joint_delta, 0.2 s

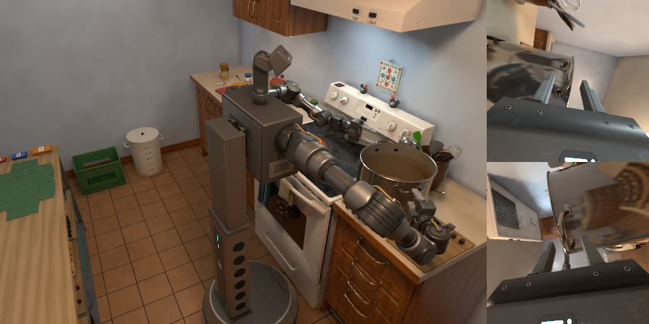R joints 70 94 -117 89 51 63 4, 406 -517 1174, 52 85 0, 0 0 -100, 50. L joints 81 17 -112 84 25 10 -6, 615 -112 1176, 24 -97 0, 0 0 100, 50. Torso joints 867. Base. Camera -607 -1103 2000, 39 74 -55, 88 -47 -1

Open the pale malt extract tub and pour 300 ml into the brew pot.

R502498500496503501504500 B500500500
